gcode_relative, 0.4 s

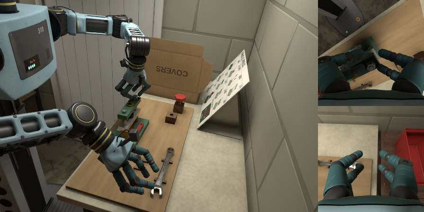R 530 -288 992, 76 -9 -65, -12 -99 0, 35, tips 19 -25 131, 19 26 131, -19 26 131, -19 -25 131. L 412 114 992, -12 11 -99, 67 74 0, 25, tips 19 20 109, 19 -21 109, -19 -21 109, -19 21 109. Base. Camera 563 -669 1443, -4 85 -52, 99 9 7

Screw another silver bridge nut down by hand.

T1 G91 G1 X0.0 Y0.0 Z0.0 A0.0 B0.0 C0.0 S35.2
T2 G91 G1 X-2.5 Y-9.1 Z0.0 A0.0 B-0.1 C25.5 S24.5
